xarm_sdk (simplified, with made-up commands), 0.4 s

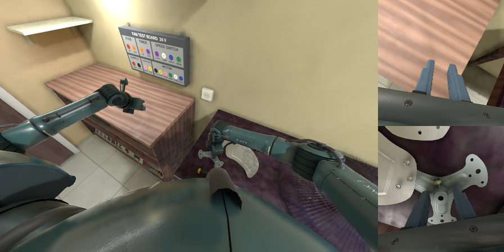R 476 -42 769, 1 0 -100, -95 -32 -1, 38. L 552 361 960, 61 0 -79, 0 -100 0, 23. Base. Head 11 49. Camera 106 16 1394, 65 13 -75, 20 -98 0
right.set_servo_cartesian([475.8, -41.7, 768.8, -179.3, -0.3, -71.1])
right.set_gripper_position(291)
left.set_servo_cartesian([552.0, 361.5, 960.4, 179.8, -37.4, 0.3])
left.set_gripper_position(178)
base.move(0.0, 0.0, 0.0)
head.move(11.5, 48.7)

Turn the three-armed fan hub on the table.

right.set_servo_cartesian([475.9, -42.1, 768.8, -179.3, -0.3, -71.1])
right.set_gripper_position(114)
left.set_servo_cartesian([552.0, 361.5, 960.3, 179.8, -37.4, 0.3])
base.move(0.1, -0.3, 0.0)
head.move(11.5, 48.5)
